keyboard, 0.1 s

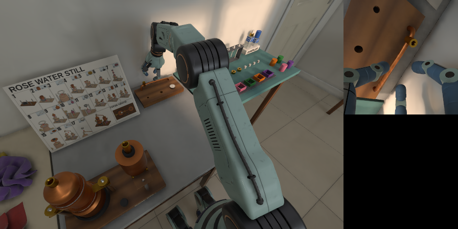R -107 514 694, -25 95 19, -50 -30 81, 40, tips 0 -28 147, 24 14 147, -24 14 147. Base. Camera 627, 0 78 63, 100 0 0

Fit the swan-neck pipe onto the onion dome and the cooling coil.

> f7 w1 e1
